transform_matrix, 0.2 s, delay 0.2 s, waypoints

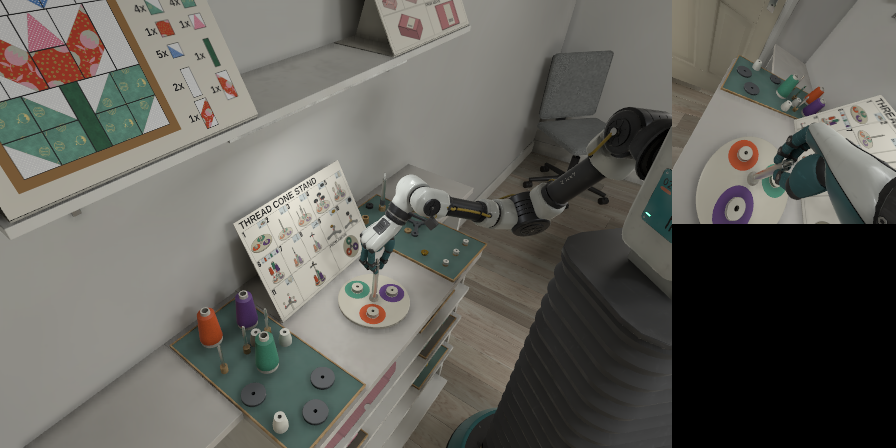R 487 -323 135, 0 1 -100, 94 34 0, 5, tips 15 37 124, 24 57 125, 5 56 125, -10 41 58, -21 40 52. Base. Camera 750 516 941, -14 -78 -61, -99 17 1
matrix: -0.336 0.942 0.000 0.487 0.942 0.336 0.008 -0.323 0.007 0.003 -1.000 0.135; gripper: 0.005; thumb: 0.015 0.037 0.124; index: 0.024 0.057 0.125; middle: 0.005 0.056 0.125; ring: -0.010 0.041 0.058; little: -0.021 0.040 0.052
base: 0.000 0.000 0.000

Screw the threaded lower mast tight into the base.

matrix: 0.163 0.987 0.005 0.488 0.987 -0.163 -0.001 -0.323 0.000 0.005 -1.000 0.135; gripper: 0.000; thumb: 0.019 0.061 0.113; index: 0.022 0.045 0.121; middle: 0.005 0.044 0.119; ring: -0.009 0.040 0.058; little: -0.021 0.041 0.052
base: 0.000 0.000 -0.001
